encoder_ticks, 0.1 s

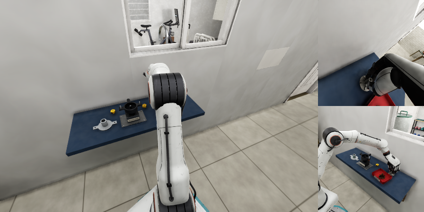R joints 32 27 86 -56 59 59, 593 -443 42, 0 -1 -100, 7 -100 1, 5, tips 21 56 175, 34 81 177, 9 82 177, -14 57 90, -30 56 82. Torso joints 336. Base. Camera 8 101 613, 60 -48 -64, -63 -78 0
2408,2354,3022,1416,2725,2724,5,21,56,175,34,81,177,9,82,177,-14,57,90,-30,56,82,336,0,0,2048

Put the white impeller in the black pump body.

2409,2345,3010,1424,2741,2695,0,24,77,167,32,71,173,8,72,172,-14,57,86,-29,57,79,336,0,0,2048
